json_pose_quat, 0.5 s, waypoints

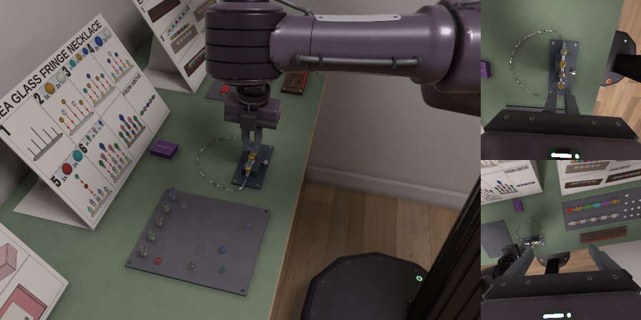R 539 -166 360, 0 0 -100, 0 -100 0, 110. L 435 58 79, 0 0 -100, -100 -9 0, 13. Camera 206 757 724, 25 -68 -68, -94 -35 1
{"right": {"position": [0.539, -0.166, 0.360], "rotation": [0.000, 1.000, 0.000, -0.001], "gripper": 0.110}, "left": {"position": [0.435, 0.058, 0.079], "rotation": [0.001, -0.738, 0.675, 0.000], "gripper": 0.013}}

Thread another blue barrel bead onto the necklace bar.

{"right": {"rotation": [0.000, 1.000, -0.001, -0.001]}, "left": {"position": [0.436, 0.059, 0.062], "rotation": [0.001, -0.738, 0.675, 0.001], "gripper": 0.029}}
